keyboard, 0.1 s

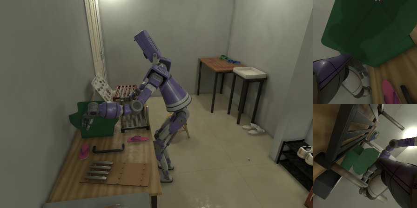R -361 811 1793, -96 1 -29, 29 1 -96, 13, tips 14 32 124, 21 60 126, 4 61 125, -13 60 121. L -514 773 1221, -31 94 -15, 44 0 -90, 30, tips 15 -24 124, 21 -69 125, 4 -70 125, -13 -70 122. Base. Camera 955, -1 43 90, 100 1 0

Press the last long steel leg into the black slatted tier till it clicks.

R> f3 x13
